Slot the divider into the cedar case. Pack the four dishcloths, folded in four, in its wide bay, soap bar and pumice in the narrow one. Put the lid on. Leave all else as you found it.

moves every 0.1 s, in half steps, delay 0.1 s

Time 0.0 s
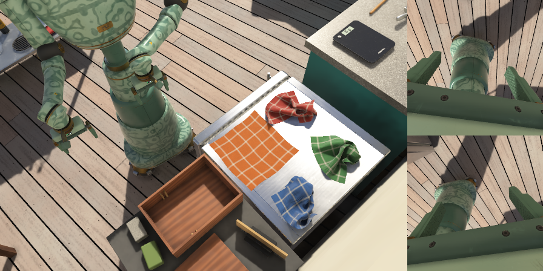C561 R354757391500600500414500448110e335703461 L424752439501600500414500449110e453693505

hold
R512480498498500498500 L516484500498500498500
R532450495494500496500 L542458499494500496500
R546430493492500494500 L560442499492500496500
R550424493492500494500e508496488 L566438501492500496500
R550424493492500494500e506496484 L566440499494500496500
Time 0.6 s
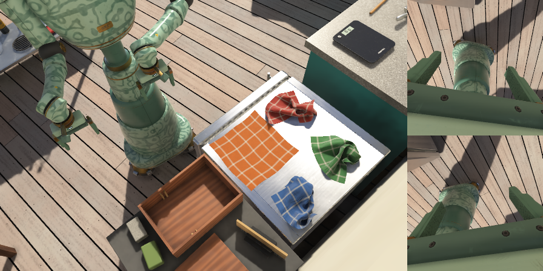C561 R359748390502600496414500448110e337703461 L431745439503600496414500449110e459692507

R546426493492500496500e510494480 L564438497494500496500
R546426491492500494500e512492476 L562438497492500494500
R548426491492500494500e511490472 L564438499492500494500
R550424493492500494500e511490468 L564440499494500496500
R548424493490500494500e511488464 L564440499494500496500
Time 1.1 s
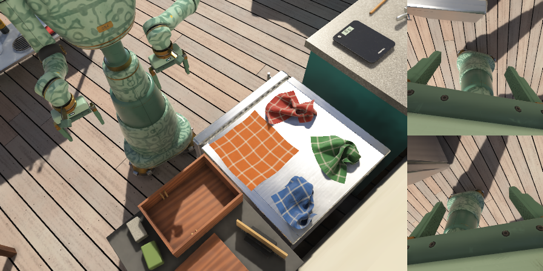C561 R374726388507599487414500448110e340701455 L450726439507599488414500449110e471685511

R546426493492500494500e509484460 L562440499492500496500
R546426493492500494500e507480452 L564438499492500494500
R548426491492500494500e493476438 L560440499494500494500
R546432493492500494500e454466403 L556444499494498496500
R540436493494500494500e446454395 L554448497492498496500
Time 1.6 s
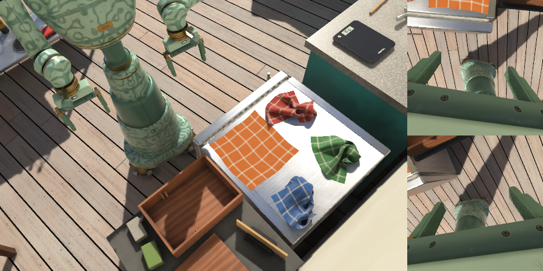C561 R387705386512597478414499449110e341696442 L467710438511598481414500449110e482677514

R538434493494500494500e468446409 L556444497492500496500
R536436495494500494500e493450432 L562438499492500496500
R522462500e501472464 L564438501494500496500
Re502492490 L556446501494500496500
L530470499496500496500
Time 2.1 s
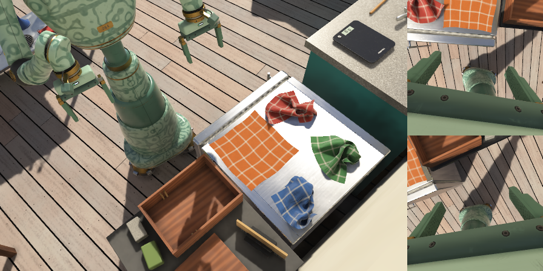C561 R395692384515595473414500449110e334684421 L483695438515596475414500449110e489669517

R498500500 L508490498
hold
hold
hold
R502504500 L500506502e506496504
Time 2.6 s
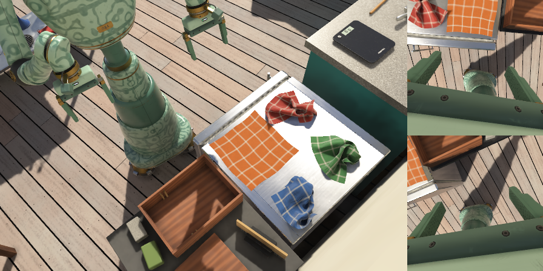C561 R395692384516595474414500449110e334684422 L486692438516595473414500449110e490667518

R500514500e500514500 L498514502e514494506
R498524500e498524498 L500522500e516502506
R498532500e498532496 L500530500e514512504
R500538500e498540498 L500538500e512522504
R500546500e500546502 L498546500e510528504
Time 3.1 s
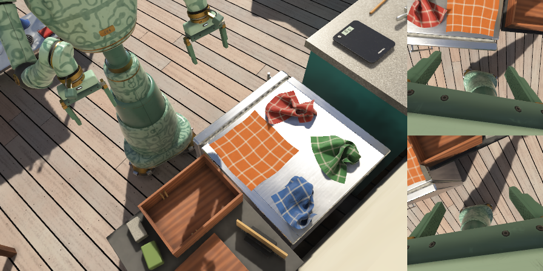C561 R395698384516595474414500449110e334689422 L486698438516595474414500449110e493668519

R500554500e502552510 L500552500e508532506
R500548502e500548504 L500548502e506532504
R500544502e498544500 L498544502e506532502
R500538500e498540494 L498538500e506532500
R498540500e498540494 L500540500e506532500
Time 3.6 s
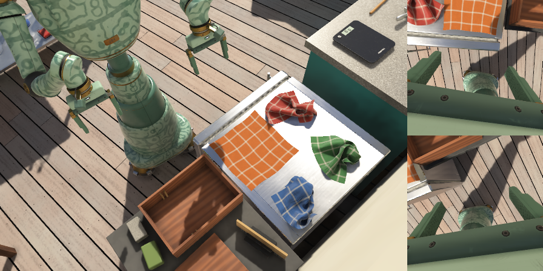C561 R395711384516595474414500449110e334702423 L485711438516595474414500449110e495676520

R498542500e496542496 L500542500e506534500
R500540500e496540494 L500540500e506534500
R500540502e498540494 L500540500e506534500
R500540502e498540494 L500540502e506536500
R500542500e498542496 L500542502e506536500
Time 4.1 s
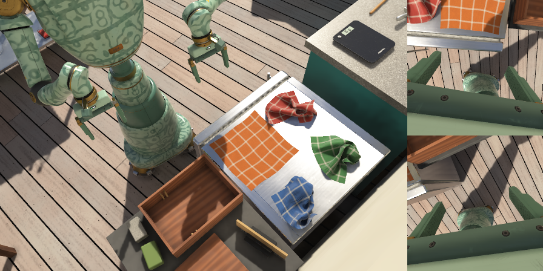C561 R395723384516595474414500449110e334713421 L486723438516595473414500449110e497685520

R500540500e496540492 L500540500e506536498
R500542500e496542492 L500542500e506536498
R498540500e496540490 L498540500e506536498
R498542500e496540492 L498540500e506536498
R500540500e496538490 L498538502e506534498
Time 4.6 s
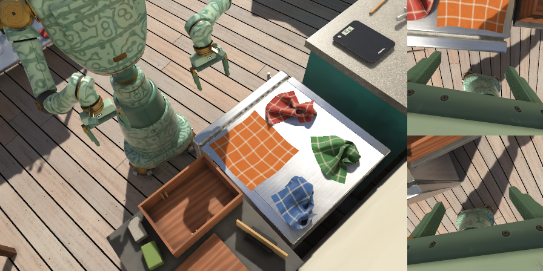C561 R395734384516595474414500449110e333724419 L486734438516595473414500449110e498695520

R500540502e496538490 L500540502e506536498
R500540502e496540490 L500540500e506536498
R500542500e498542492 L500542500e506536498
R498540500e496540490 L500540500e508536498
R498538500e496538486 L500540500e508536498
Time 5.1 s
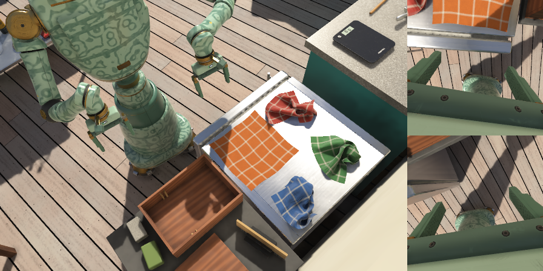C561 R395745384516595474414500449110e332735417 L486745438516595474414500449110e500705519

R500542500e496540488 L500542502e508536498
R500542502e496540488 L500542502e508536498
R500538502e494538486 L500538500e508534498
R498534500e494534482 L498534500e510530496
R498528500e494528476 L498528502e510528496
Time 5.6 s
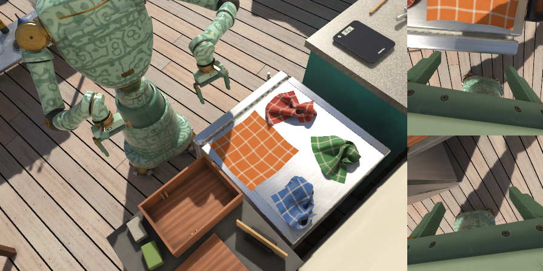C561 R395756384516595474414500449110e330746414 L486756438516595473414500449110e502714519

R500518500e496518482 L500518502e508518498
R500508500e498510492 Le504504498
hold
hold
hold
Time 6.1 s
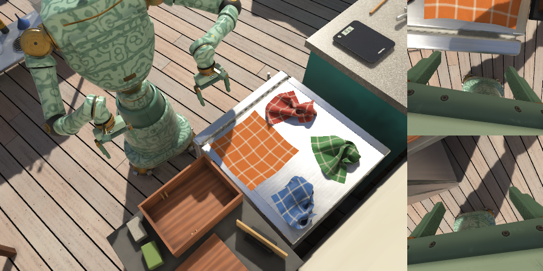C561 R395759384516595474414500449110e329750410 L486759438516595473414500449110e504718518

R500502502
hold
B501501500
B503503500
B506507500
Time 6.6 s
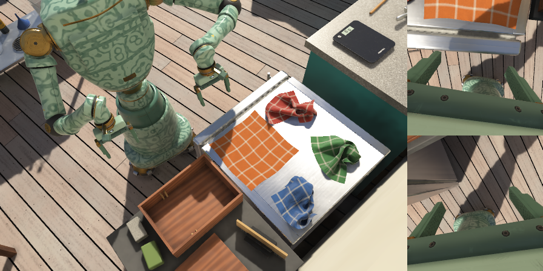C561 R395760384516595474414500449110e330750410 L486759438516595473414500449110e504718518

B510511500
R502500500 B513514500
B516517500
B519521500
B522523500
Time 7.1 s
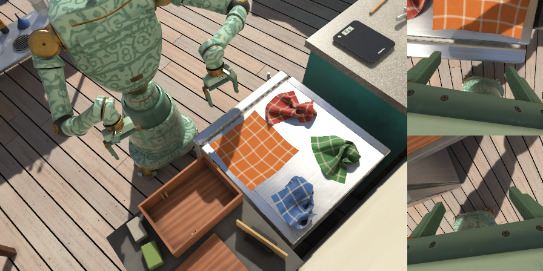C561 R405760382516595474414500449110e338750408 L495759436516595473414500449110e512718517

B524525500
B525527500
B526529500
B528530500
L500500500 B528530500
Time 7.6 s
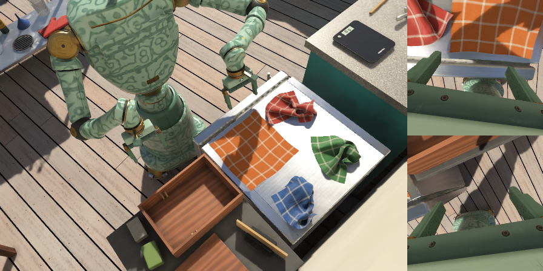C561 R424760378516595474414500449110e356750404 L515759432516595473414500449110e531718513

B528531500
B528531500
B527529500
B526528500
B525526500
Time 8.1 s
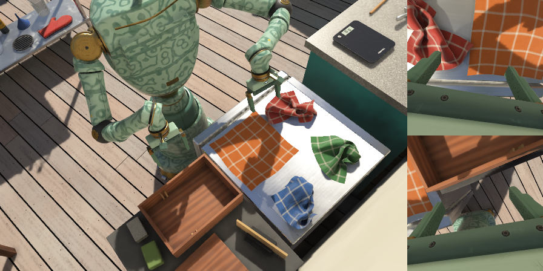C561 R446760373516595474414500449110e378750400 L536760427516595473414500449110e553718508

B523524500
B520522500
B517519500
B514515500
B511512500
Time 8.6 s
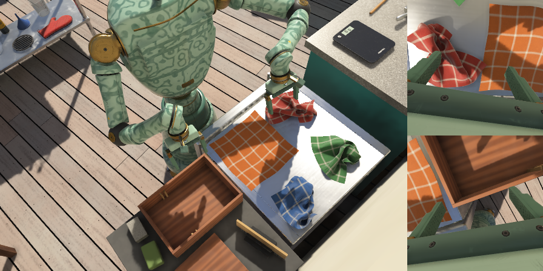C561 R462760370516595474414500449110e395750396 L552760424516595473414500449110e569718504

B508509500
B505505500
B502502502
B500500509
B500500521
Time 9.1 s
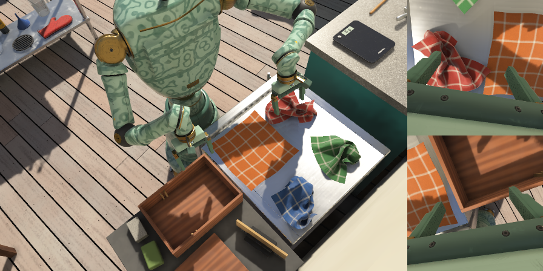C561 R467760369516595474414500449110e400750395 L557760423516595474414500449110e575718503

B500500534
B500500546
B500500556
B500500564
B500500570
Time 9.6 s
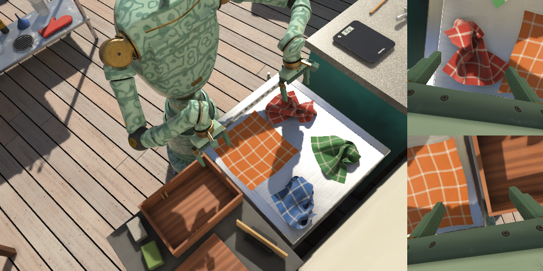C561 R486760375520595477424500436110e414750390 L566760442520595476424500436110e572718522

B500500575
B500500577
B500500577
B500500575
B500500571
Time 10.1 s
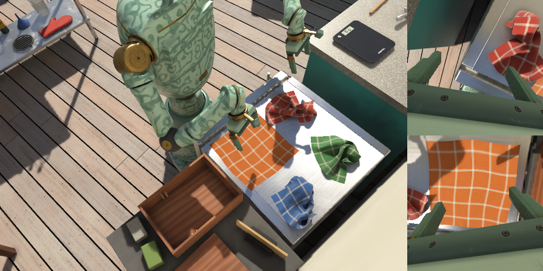C561 R517760392525595483444500417110e444750387 L576760479526595483445500417110e559718556

B500500565
B500500556
B500500546
B500500534
B500500522
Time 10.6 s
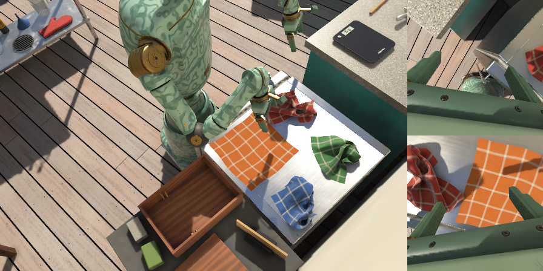C561 R537760410528595489463500407110e468750390 L576760508529595488463500407110e542718582

B500500510
hold
hold
R487498464500504500495 B500500500
R475498428500506500489
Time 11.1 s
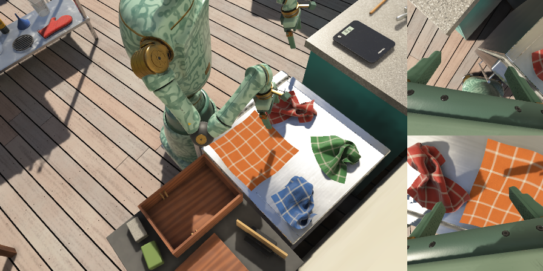C561 R539760412529595490466500406108e472750391 L575760512529595489466500406110e538718586

R468498411500506500500
R470498411500508502495
R470498413500508502500e459496469
R470498413500508500494e459496473
R470498413500508500500
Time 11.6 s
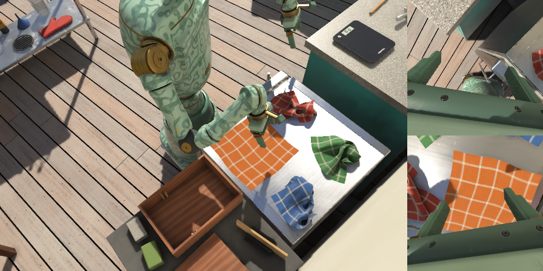C561 R531759389527595488460500409088e461750384 L575760512529595489466500406110e538718586

R470498413500508502495
R470496413498508502500
R470496413498508500494
R470498413500508500500e474492483
R470498413500508502495
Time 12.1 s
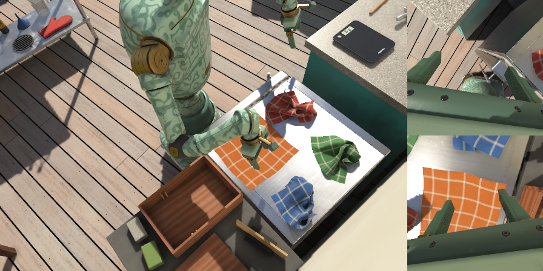C561 R524759365526596487453501412077e453750379 L575760512529595489466500406110e538718586

R470498413498508502500
R470498413498508502494
R470498415500508500500
R470496413500508500495
R470496413498508500500
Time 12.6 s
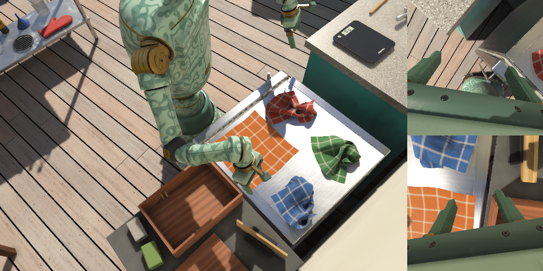C561 R516758342525596486447501415061e449747375 L575760512529595489466500406110e538718586

R470496413498508502494e518488496
R470498415500508502500e524486496
R472498417500508500495e530482493
R472496413498508500500e530476491
R472496419498506502500e536472491
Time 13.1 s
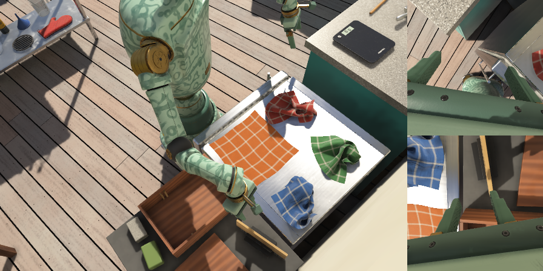C561 R508758318523596485441501419050e453743373 L575760512529595489466500406110e538718586

R483498450498504502500
hold
R500498500
hold
hold
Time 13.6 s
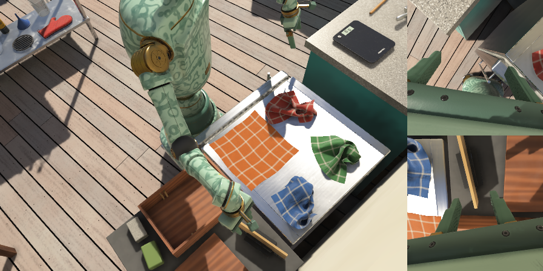C561 R505757309522596484439500420050e458739372 L575760512529595489466500406110e538718586

R500500500
R512514494500500500495
R532538483
R550556477500500500492
R556562475498500500500
R546556481498500500497
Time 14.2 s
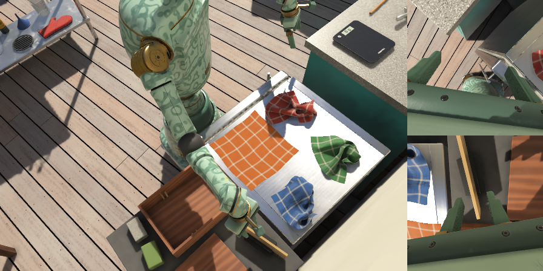C561 R511765306522596484439501421040e466737374 L575760512529595490466500406110e538718586

R526546490
R514540494498500500496
R510540494
R508540494498500498497
R506540494
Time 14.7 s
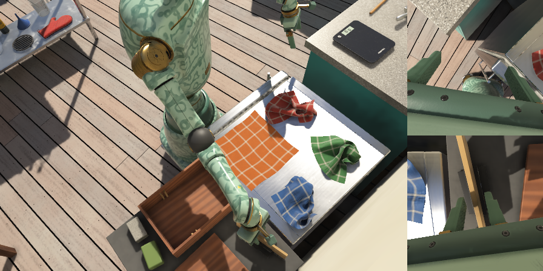C561 R518778303521596484439500420033e473733376 L575760512529595489466500406110e538718586

R506530496e514488502
Re512490502
hold
R498500500
hold
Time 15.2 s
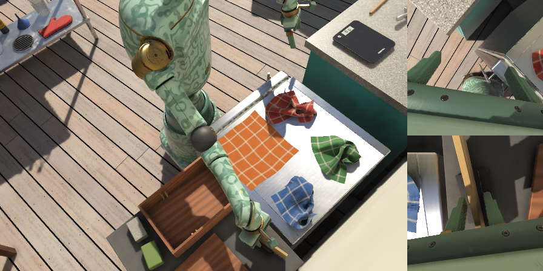C561 R519784302522596483439500420030e475732376 L575760512529595490466500406110e538718586

hold
R500498500500500500470
hold
R498498500
hold
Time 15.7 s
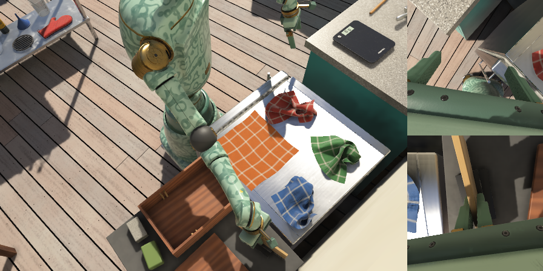C561 R519784302522596483439500420007e475732376 L575760512529595490466500406110e538718586

hold
hold
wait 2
R500484500
R500470500
R498462500
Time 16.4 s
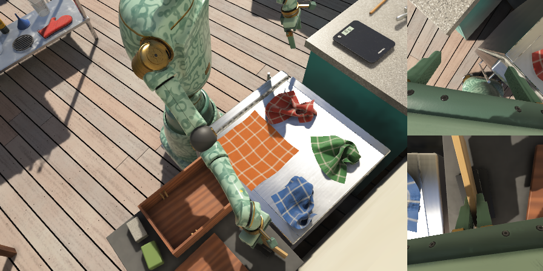C561 R519782302522596483439500420007e475732376 L575760512529595490466500406110e538718586

R498462500
R498452502
R498442502
R496438502
R496436502
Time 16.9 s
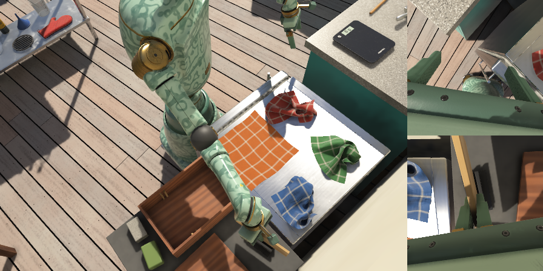C561 R519770302522596483439500420007e476730376 L575760512529595490466500406110e538718586

R496438504e496486486
R496442504e494486484
R498464502
R500486500
R500498500
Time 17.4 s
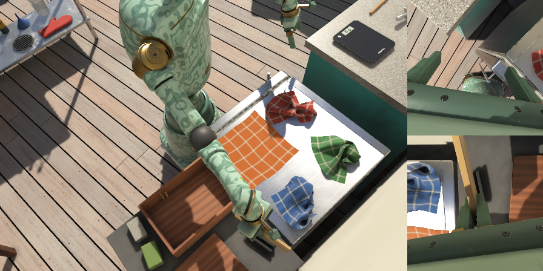C561 R518757303522596483439500420007e475727374 L575760512529595490466500406110e538718586

hold
R492498502
R462500511500504500500
R432500519500506500500
R416500524500508500500
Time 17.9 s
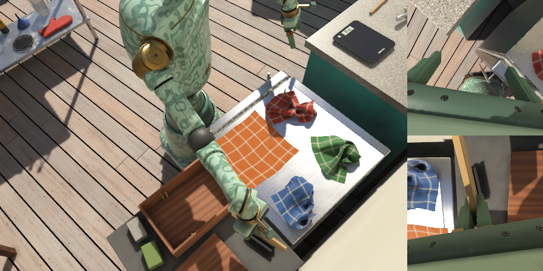C561 R513757304522596482438500422007e473730374 L575760512529595490466500406110e538718586

R414500526502508500500e422554497
R415502528502508500500e414546496
R414500526502508502500e414538498
R412500526502508502500e414530500
R414500526502508500500e412524502
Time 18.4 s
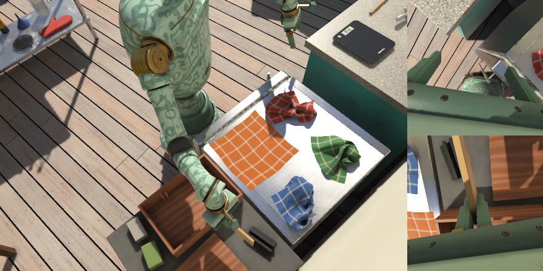C561 R491757311521596481432500426007e453744374 L575760512529595489466500406110e538718586

R414500526502508500500e410520504
R414500526502508500500e412516508
R414500526502508502500e412512512
R412498526500510502500e412506514
R412500526500510502500e412504520
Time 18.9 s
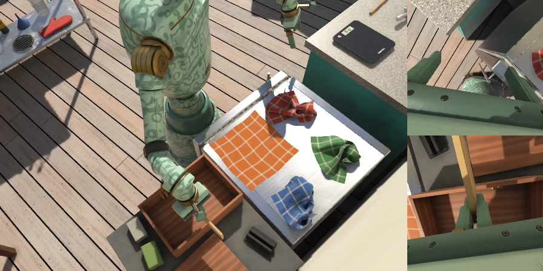C561 R469757318519596479427500432007e430750376 L575760512529595489466500406110e538718586

R414500524502508500500e416500524
R412500524502508500500e421500528
R418502524500508502500e433502529
R448514515500506502500e467510527
R480526506
